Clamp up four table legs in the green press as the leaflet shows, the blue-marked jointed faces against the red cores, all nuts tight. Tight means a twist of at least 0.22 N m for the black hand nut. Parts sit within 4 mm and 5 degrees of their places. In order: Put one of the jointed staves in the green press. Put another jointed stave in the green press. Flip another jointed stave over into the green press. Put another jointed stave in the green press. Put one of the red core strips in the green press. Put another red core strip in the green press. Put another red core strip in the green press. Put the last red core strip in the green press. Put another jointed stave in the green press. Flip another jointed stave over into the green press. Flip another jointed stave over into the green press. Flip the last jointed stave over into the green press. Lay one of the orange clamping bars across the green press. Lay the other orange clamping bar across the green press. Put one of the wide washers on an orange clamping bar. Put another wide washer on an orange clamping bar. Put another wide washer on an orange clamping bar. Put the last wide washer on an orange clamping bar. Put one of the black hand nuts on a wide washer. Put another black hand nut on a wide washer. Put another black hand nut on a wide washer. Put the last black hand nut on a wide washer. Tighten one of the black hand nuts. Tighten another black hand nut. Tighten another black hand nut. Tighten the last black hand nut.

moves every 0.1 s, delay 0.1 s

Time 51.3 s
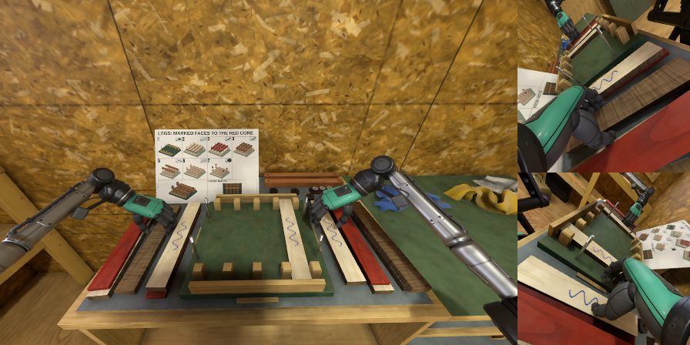C532 R555607344495600502400495500054t515513624i521582626m504582626r488582621l472584609e600581269 L417619344504600500400504499052t515487624i521420625m504420625r488419622l473417609e392573266 E500526

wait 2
R506500499500498500500t500503500i500499500m500499500r500498501l500499500
R511502499t500508500i500496500m500498500
R512509500500498500500t499500500i500499500
R508517500t500498500
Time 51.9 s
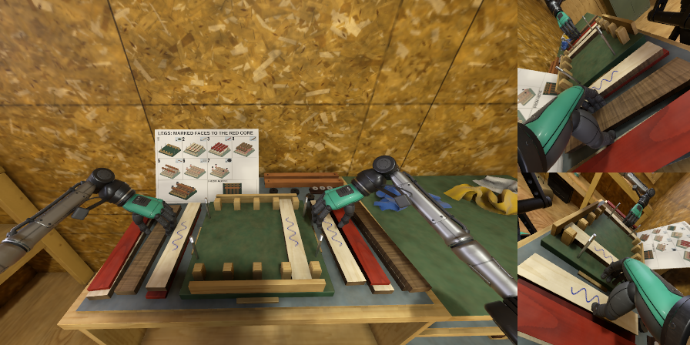C532 R557607343495600502400495498050t515516624i521580626m504581626r488581622l472583609e600580268 L417619344504600500400504499052t515487624i521420625m504420625r488419622l473417609e393573266 E500526

R503518500500499500500t500496500
R500514500
R497507500
R496504499
